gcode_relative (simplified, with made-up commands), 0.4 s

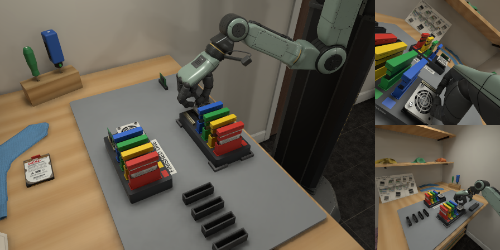R 447 -238 74, 7 -4 -100, 92 -38 8, 0, tips 22 41 129, 25 67 131, 8 52 82, -13 50 74. Base. Camera 1049 238 649, -58 -48 -65, -64 77 0

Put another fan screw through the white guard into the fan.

G91 G1 X0.0 Y0.0 Z0.0 A0.0 B0.0 C0.0 S6.4
M100 (thumb) 0.0 -6.0 0.8
M100 (index) -0.5 7.1 0.0
M100 (middle) 0.0 0.0 1.1
M100 (ring) 0.0 -0.5 1.0
